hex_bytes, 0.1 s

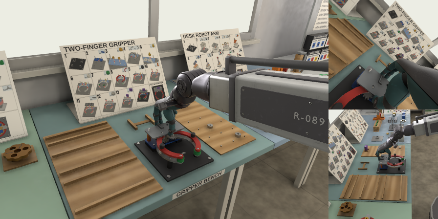R 20 444 697, 3 100 4, -54 -2 84, 53, tips 15 11 122, 24 80 123, 6 80 123, -8 29 69, -17 31 62. Base. Camera 510, 2 48 88, 100 -5 0

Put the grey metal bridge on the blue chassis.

8008008008008008009407F47C680780582B80180982380680380681C7FD7FE81E800800800
